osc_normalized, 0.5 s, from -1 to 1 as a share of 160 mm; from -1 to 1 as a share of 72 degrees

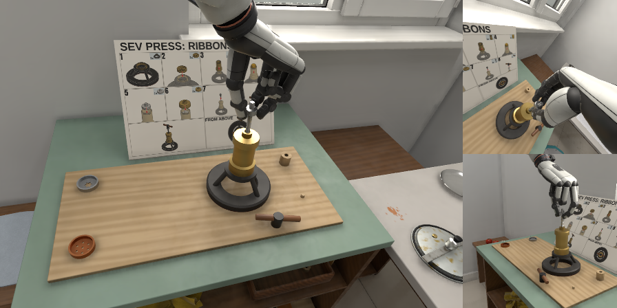R 762 -134 242, 0 0 -100, 13 -99 0, 16, tips 21 45 176, 35 81 178, 9 83 178, -15 61 80, -31 59 72. Camera 343 163 559, 64 -40 -65, -46 -88 10

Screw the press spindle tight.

[-0.004, 0.007, -0.003, 0.001, -0.001, -0.245, 0.99, 0.013, 0.000, 0.000, -0.003, -0.006, -0.002, 0.000, 0.000, 0.000, 0.000, 0.000, 0.000, 0.000, 0.000, 0.000]
